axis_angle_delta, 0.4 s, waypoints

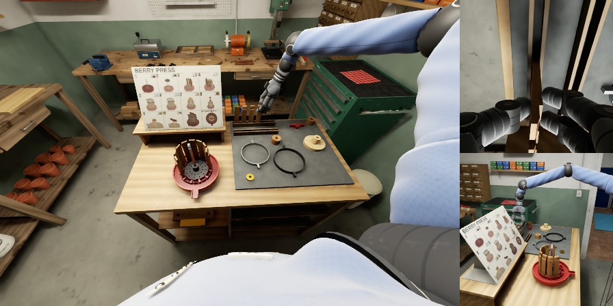R 883 -345 1000, 1 37 -93, -99 13 4, 9, tips 0 -16 178, 15 15 179, -15 15 179. Base. Head -10 50. Camera 133 -21 1538, 63 -11 -77, -18 -98 0

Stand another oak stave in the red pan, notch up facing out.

position: 0.0 0.0 4.3; rotation: 0.22 0.21 -0.95 0.3; gripper: 0.0; thumb: 0.0 1.2 -0.6; index: 0.0 -0.8 -0.4; middle: 0.0 -0.8 -0.4
base: 0.0 0.0 0.0
